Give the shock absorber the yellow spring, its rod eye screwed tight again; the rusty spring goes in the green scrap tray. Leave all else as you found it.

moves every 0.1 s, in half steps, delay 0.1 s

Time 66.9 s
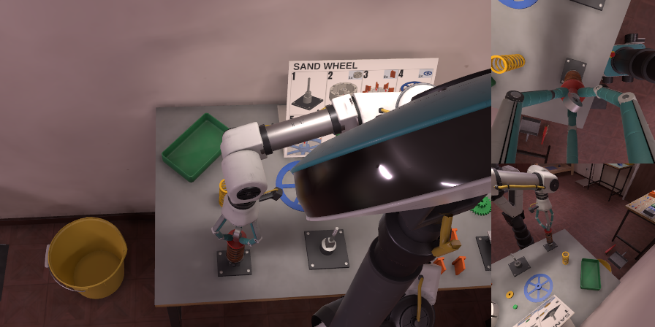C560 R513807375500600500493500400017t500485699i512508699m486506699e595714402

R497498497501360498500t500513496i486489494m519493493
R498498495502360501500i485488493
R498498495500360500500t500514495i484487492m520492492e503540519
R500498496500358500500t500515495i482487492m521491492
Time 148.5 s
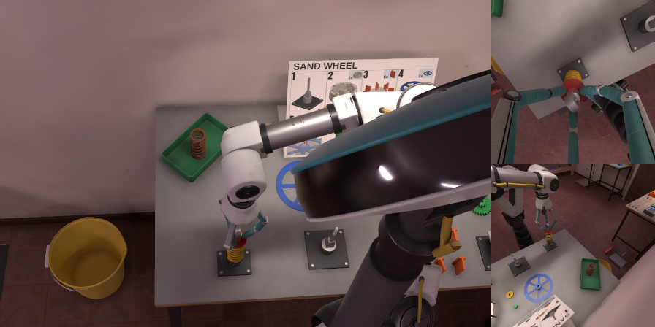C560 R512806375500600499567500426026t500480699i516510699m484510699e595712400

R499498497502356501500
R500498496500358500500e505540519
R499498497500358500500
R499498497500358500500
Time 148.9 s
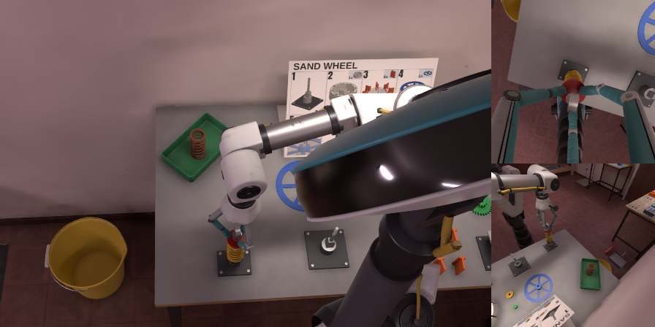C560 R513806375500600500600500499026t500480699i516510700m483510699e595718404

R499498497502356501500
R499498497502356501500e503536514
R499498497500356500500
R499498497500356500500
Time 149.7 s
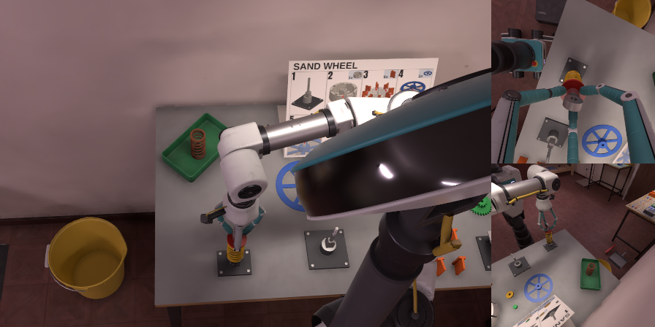C560 R513807375500600500494500600026t500480699i516510700m483510699e594730409

R499498497500356500500e501532509
R499498497502356501500
R497498497502356501500
R499498497502364501500e500524504
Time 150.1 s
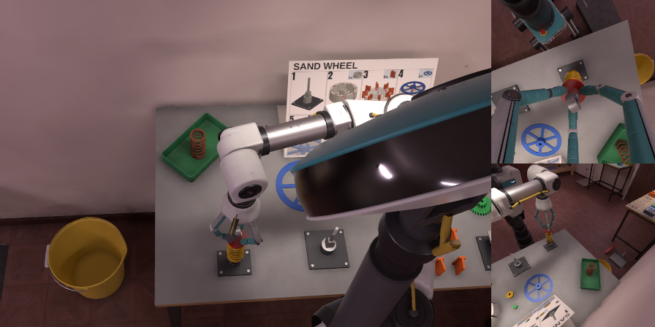C560 R513806375500600500422500563026t500480699i516510700m483510699e594736411

R499498497501402498500
hold
hold
R497498497500494500500
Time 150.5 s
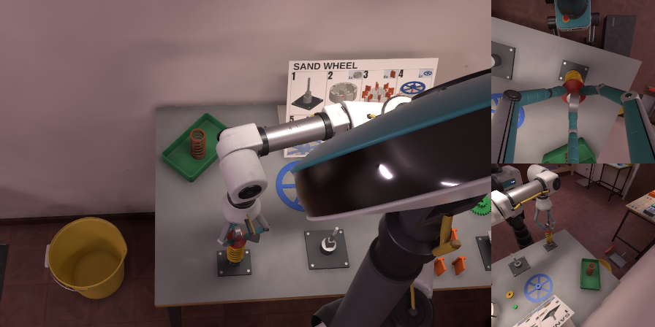C560 R513806375500600500401500516026t500480699i516510700m483510699e593739411

hold
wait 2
Rt500505500i496497500m504498500
R499498497500502500500
R499498497500504500500t500505500i496497500
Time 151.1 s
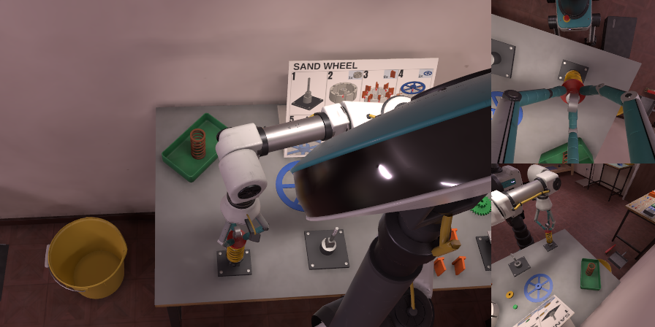C560 R512806375500600500401500514026t500480699i516509700m483510699e593739411

R499498497500506500500t500500499i499500500m503498501
R499500497500516500500m500500501
R499500497500530500500t500507498i491495497m507496498
R500498496500560500500t500514497i484491494m514492494
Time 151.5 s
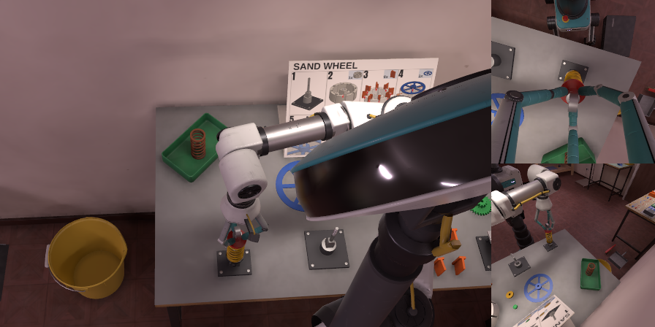C560 R512806375500600500402500518020t500483699i514508700m486508700e593739411

R500498496500588500500t500516495i481489492m517490492
R499498497500614500500t500514495i481490492m516489492e509478493
R499498497500628500500t500511496i485492494m513491494
R499498497500634500500i484492494
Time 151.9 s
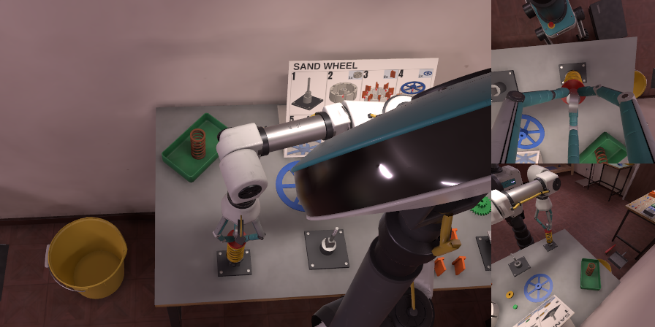C560 R513807375500600499418500558016t500486699i513507700m488508699e593737411

R499498497500638500500e510474491
R499498497501638498500
R499496497501638498500
R499496497500638500500e509470489
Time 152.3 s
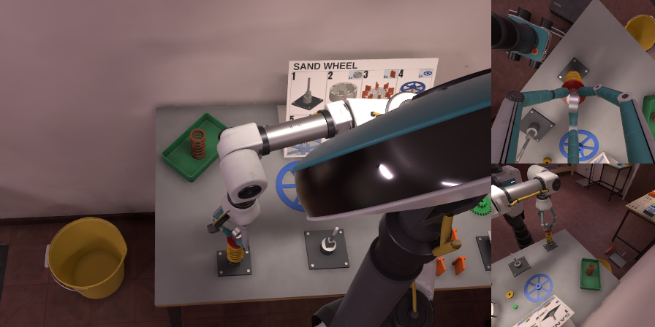C560 R512807375500600500482500598017t500486699i513507700m487508699e594732410

R499496497500638500500
R499498497500638500500
R499498497500638500500e512468487
R499498497500638500500
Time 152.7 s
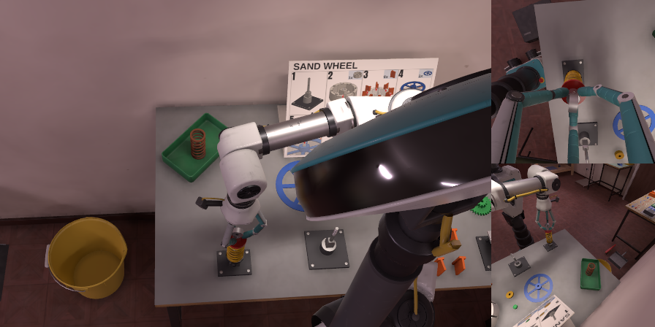C560 R512807375500600500558500582017t500486699i513507700m487508699e594727408

R499496497500638500500
R499496497501638498500e506466485
R500496496501638498500
R500496496501638498500e504458480
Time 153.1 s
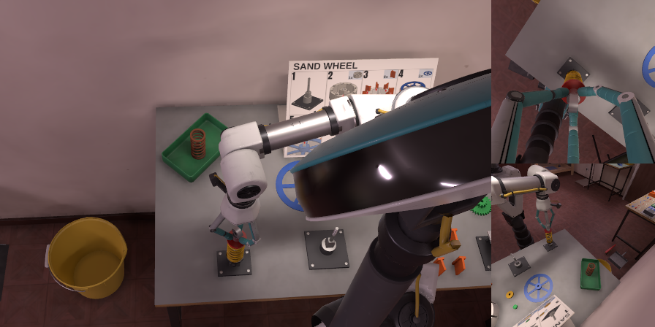C560 R512807375500600499597500526017t500486699i513507700m487508699e595721405

R500496496500638500500
R500496496500638500500
R500496496500638500500t500510497m513490494e505462478
R499496497500638500500
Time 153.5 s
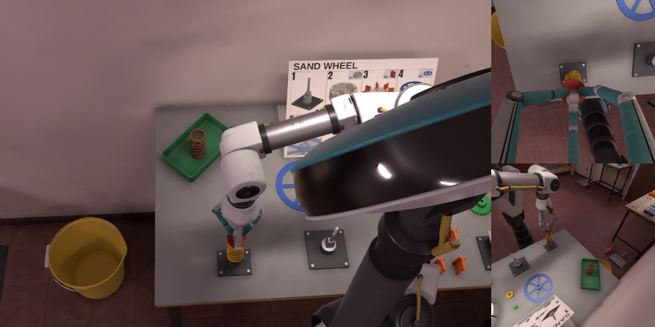C560 R512807375500600500581500441017t500486699i513507700m487508699e595715402

R499496497500638500500
R499496497500638500500e499454470
R499496497501638498500
R499496497501640498500
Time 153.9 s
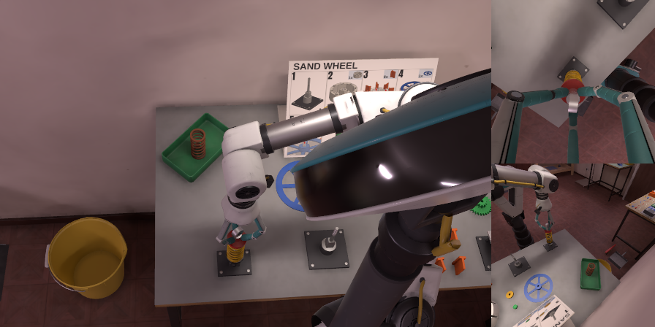C560 R513807375500600500515500401017t500485699i513507700m487507699e594708398

R499496497500640500500
R499496497500638500500
R499496497500630500500e494452461
R499496497500594500500
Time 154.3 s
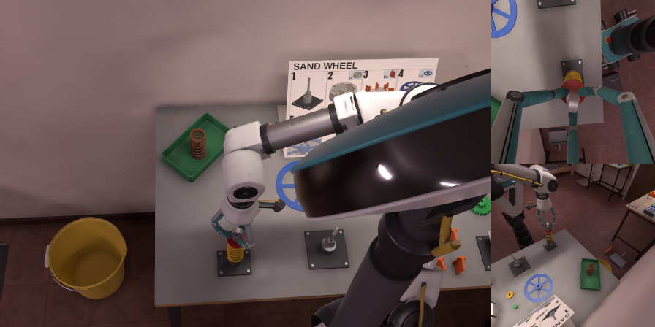C560 R513807375500600500440500420017t500485699i513507700m487507699e593699392

hold
R499496497500520500500
hold
hold
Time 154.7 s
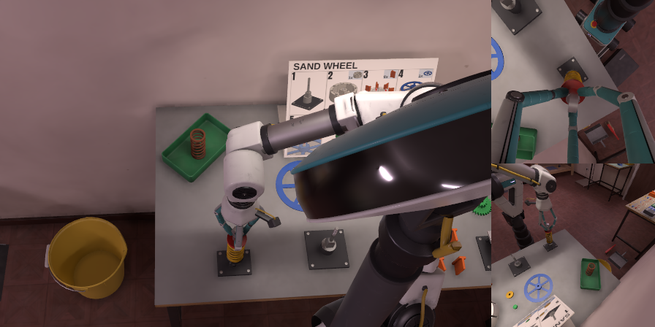C560 R512807375500600500414500450017t500485699i512507699m487507699e591694388

R499496497
R499496497502498501500t500505498i493495497m507495497
R499498497502494501500t500499500i500500501m501500500
R499498497502478501500i501501500m499500500
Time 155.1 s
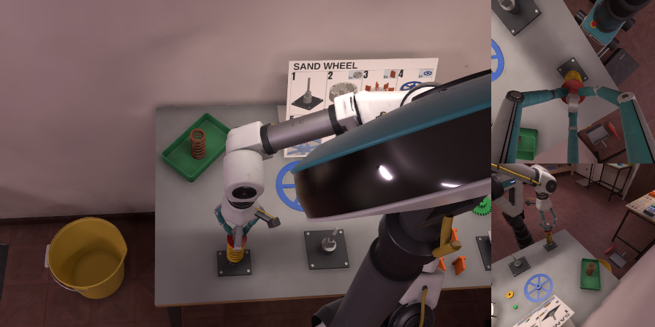C560 R512807375500600500413500451018t500485699i513507700m487507699e591694388

R499498497500454500500t500499500i501501500m499501500
R499500497500422500500t500498500i501501499m498501500
R499500497500394500500t500497500i502501500m498501500
R499498497500374500500t500498500
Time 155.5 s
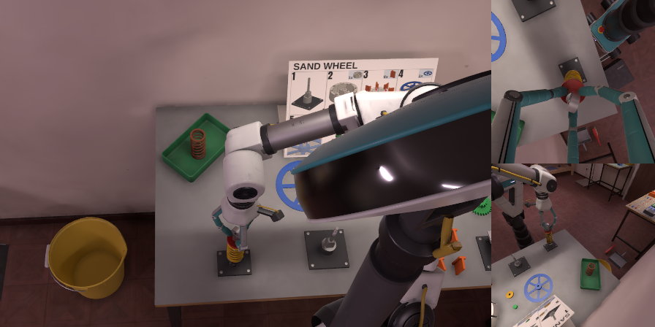C560 R512807375500600500431500427022t500482699i514509700m485508699e592697390

R499498497500362500500i502501500m499501500e513552538
R499498497500358500500
R499498497502356501500
R500498496502358501500t500499500i501500500
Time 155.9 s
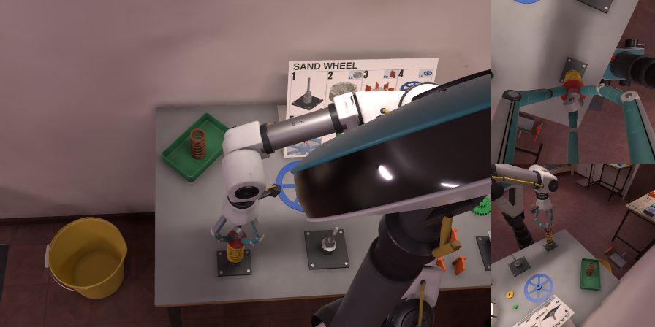C560 R512807375500600499502499400026t500481699i517510700m483509699e594705396

R499498497502358501500e508546527
R499498497501356498500
R499498497501356498500
R499498497500356500500e505546524
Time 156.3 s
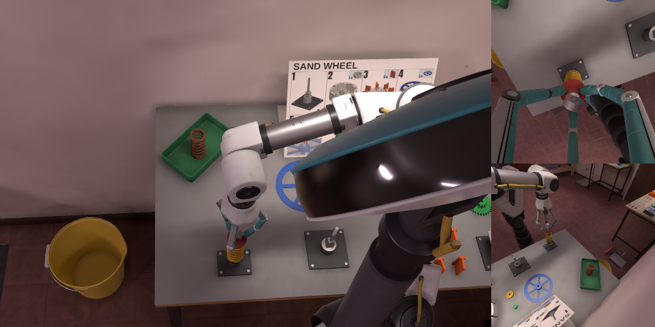C560 R512807375500600500575500434027t500480699i517510700m483509699e595713401

R499498497500358500500
R499498497500358500500
R500500496500356500500e503542519
R499500497500356500500
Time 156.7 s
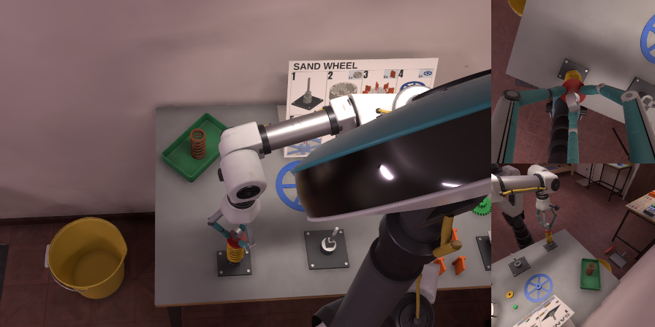C560 R513807375500600500600500509027t500480699i517510700m483509699e595720405

R499498497500356500500e505536515
R499498497500358500500
R499498497500358500500e502532512
R499498497500356500500
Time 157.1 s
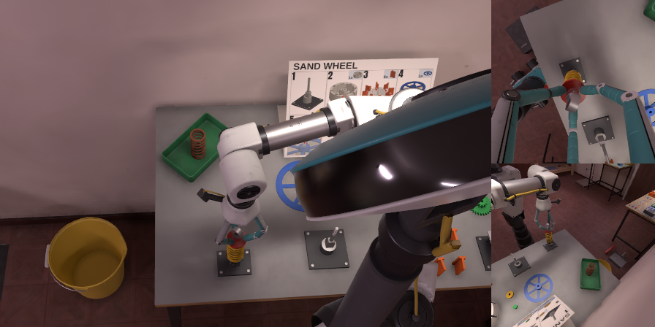C560 R513807375500600500561500579027t500480699i517510700m483509699e594726408

R499498497500356500500
R499498497500356500500e504536512
R499498497500358500500
R499498497500356500500e503532510
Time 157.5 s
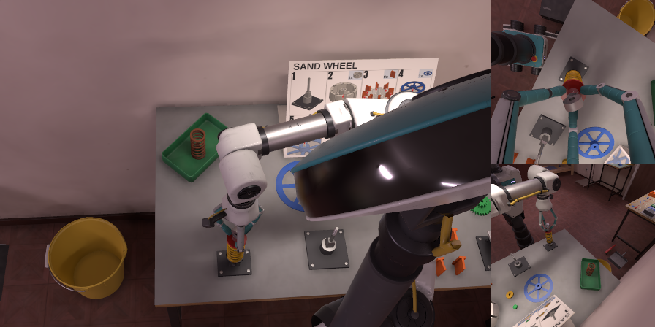C560 R513807375500600500483500599027t500480699i517510700m483509699e594732410

R499498497500356500500
R499498497500356500500e503528508
R499500497500358500500
R499498497500382500500
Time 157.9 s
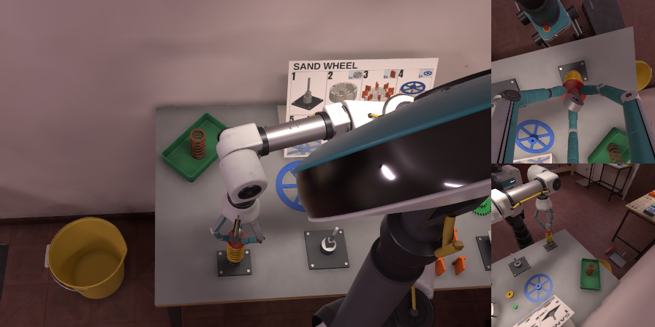C560 R513807375500600500422500563027t500480699i517510700m483509699e593737411

R500498496500424500500
hold
hold
hold
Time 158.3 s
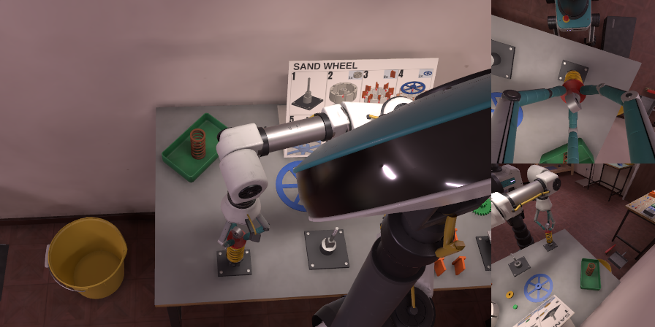C560 R513807375500600500401500514027t500480699i517510700m483509699e593740412

hold
Rt500502500i497498500m502499500
R499500497500502500500t500504500i495497500m504498500
R499500497500504500500t500504500m504498500
R499498497500506500500t500504500i495497500m504498500
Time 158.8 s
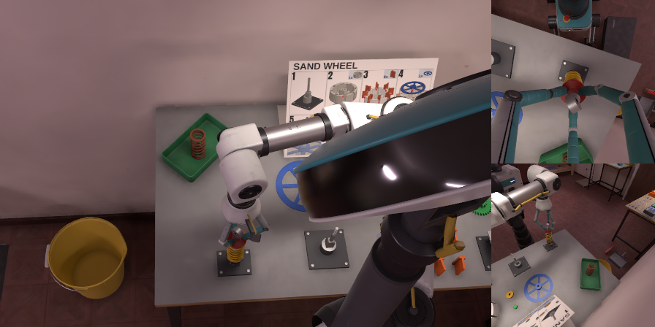C560 R513807375500600500401500514021t500483699i514508700m485508700e593740412

R499498497500516500500t500504500i499500499m500500499
R499498497501530498500t500503499i494497498m505497498
R499498497501560498500t500509497i486492494m514492495e504484495
R497498497500590500500t500513495i479489492m519489493
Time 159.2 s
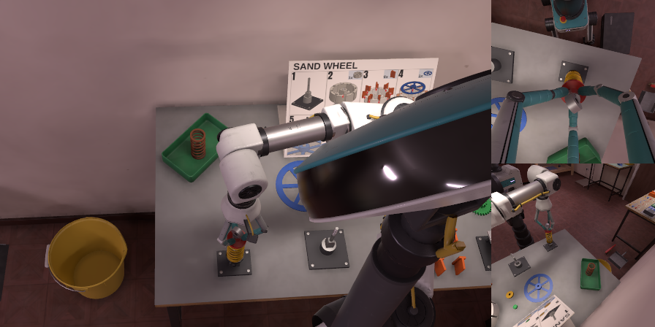C560 R513807375500600500403500526019t500485699i514507700m486508699e593740412

R499498497502614501500t500510496i482492493m514491494
R499498497502628501500e509476493
R499498497500634500500i482494494m513490495
R499498497500636500500t500510497e512472492
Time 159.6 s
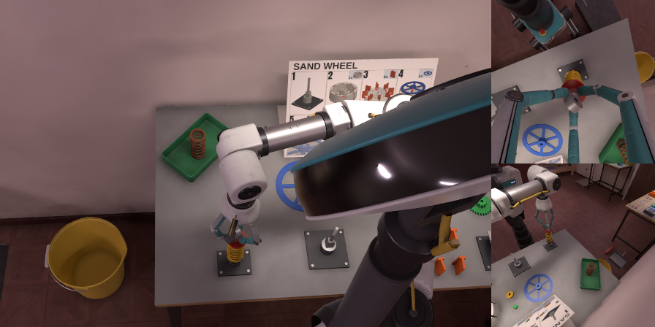C560 R512807375500600500438500578017t500485699i513506699m488508699e593736411

R499498497500638500500t500511496i482494493m514490494
R499498497500638500500i481493493m515490494
R499496497500638500500m515489494e511470489
R499496497500638500500t500512496
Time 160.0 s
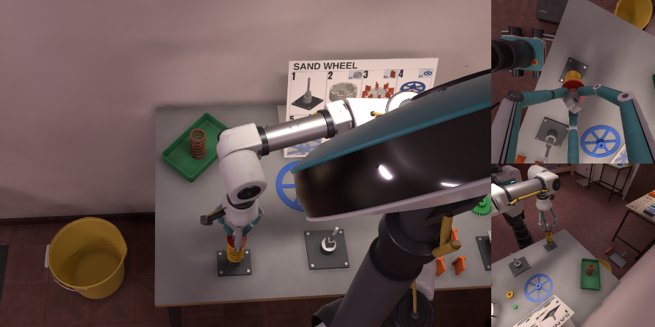C560 R512807375500600500502500600016t500485698i513506699m488508699e594731409

R499496497500638500500
R499496497500638500500e510468487
R499498497500640500500i480493492m517489493
R499496497500640500500
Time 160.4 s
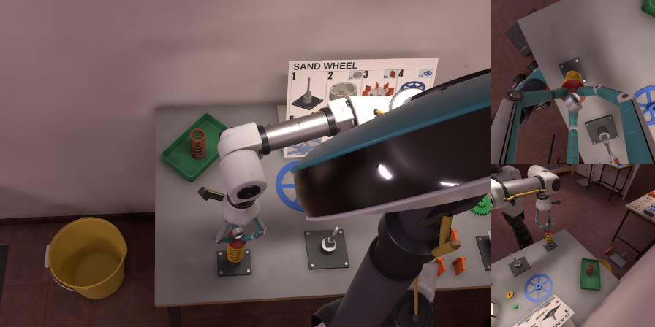C560 R512807375500600500579500562016t500486698i513506699m487507699e594726407

R499496497500638500500e507464483
R500496496500638500500
R500496496500638500500
R500496496500638500500e504462480
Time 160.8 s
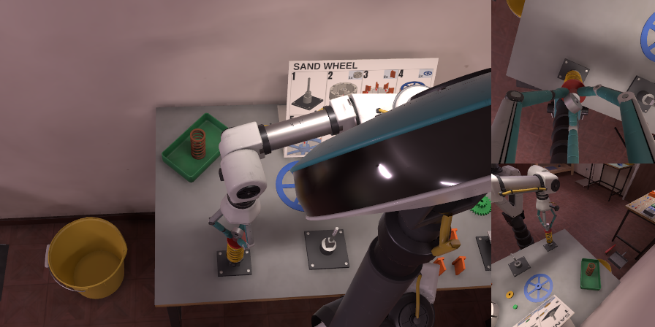C560 R512807375500600499600500497016t500486698i513507699m487507699e595720405

R499496497500638500500
R499496497501638498500
R499496497501638498500e501460477
R499496497500638500500
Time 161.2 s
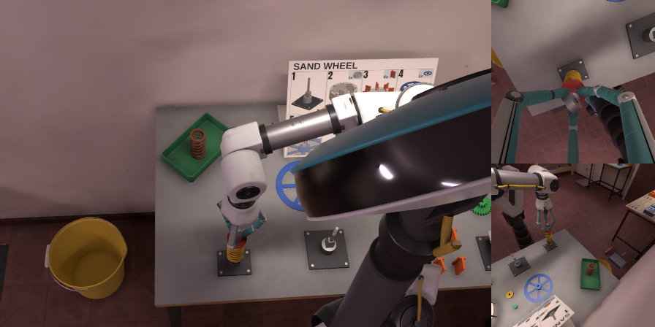C560 R513807375500600500560500420016t500485698i513507699m487507699e595713402

R499496497500638500500
R499496497500638500500e499454470
R499496497500640500500
R499496497501640498500
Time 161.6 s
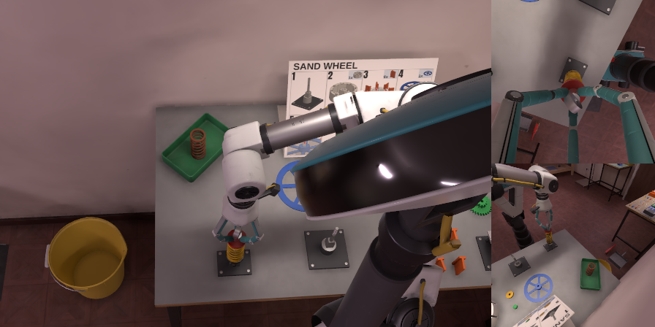C560 R513807375500600500486499401016t500486698i513507699m487507699e594706397

R499496497501638498500
R499496497500630500500
R499496497502594501500
R499496497502552501500
